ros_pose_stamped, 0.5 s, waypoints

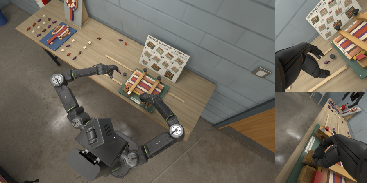R 492 -21 109, -1 -2 -100, 18 98 -2, 29, tips 12 19 104, 20 60 106, 6 61 105, -8 36 47, -18 35 43. L 524 290 229, 0 0 -100, -100 1 0, 46, tips 12 -10 105, 20 -69 105, 5 -68 106, -8 -34 55, -18 -33 50. Base. Camera 90 -235 1355, 33 22 -92, 55 -83 0
right_pose: {position: {x: 0.4922, y: -0.0210, z: 0.1090}, orientation: {x: -0.090, y: -0.996, z: 0.009, w: 0.002}}
right_gripper: {position: 0.0290}
right_thumb: {thumb_x: 0.0123, thumb_y: 0.0190, thumb_z: 0.1041}
right_index: {index_x: 0.0202, index_y: 0.0601, index_z: 0.1055}
right_middle: {middle_x: 0.0056, middle_y: 0.0610, middle_z: 0.1052}
right_ring: {ring_x: -0.0085, ring_y: 0.0362, ring_z: 0.0471}
right_little: {little_x: -0.0182, little_y: 0.0349, little_z: 0.0427}
left_pose: {position: {x: 0.5240, y: 0.2898, z: 0.2285}, orientation: {x: 0.705, y: -0.709, z: 0.001, w: 0.001}}
left_gripper: {position: 0.0456}
left_thumb: {thumb_x: 0.0123, thumb_y: -0.0103, thumb_z: 0.1049}
left_index: {index_x: 0.0200, index_y: -0.0685, index_z: 0.1054}
left_middle: {middle_x: 0.0055, middle_y: -0.0685, middle_z: 0.1055}
left_ring: {ring_x: -0.0084, ring_y: -0.0343, ring_z: 0.0552}
left_little: {little_x: -0.0176, little_y: -0.0333, little_z: 0.0500}
base: {forward: 0.0000, left: 0.0000, turn_left: 0.000}

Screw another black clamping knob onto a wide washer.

right_pose: {position: {x: 0.4921, y: -0.0205, z: 0.1086}, orientation: {x: -0.559, y: -0.829, z: 0.006, w: 0.006}}
right_gripper: {position: 0.0138}
right_thumb: {thumb_x: 0.0136, thumb_y: 0.0336, thumb_z: 0.1005}
right_index: {index_x: 0.0189, index_y: 0.0523, index_z: 0.1040}
right_middle: {middle_x: 0.0053, middle_y: 0.0528, middle_z: 0.1030}
right_ring: {ring_x: -0.0087, ring_y: 0.0356, ring_z: 0.0468}
right_little: {little_x: -0.0176, little_y: 0.0341, little_z: 0.0434}
left_pose: {position: {x: 0.5256, y: 0.2902, z: 0.2281}, orientation: {x: 0.705, y: -0.709, z: 0.001, w: 0.000}}
left_gripper: {position: 0.0460}
left_thumb: {thumb_x: 0.0122, thumb_y: -0.0104, thumb_z: 0.1049}
left_index: {index_x: 0.0200, index_y: -0.0688, index_z: 0.1054}
left_middle: {middle_x: 0.0054, middle_y: -0.0681, middle_z: 0.1055}
left_little: {little_x: -0.0178, little_y: -0.0333, little_z: 0.0497}
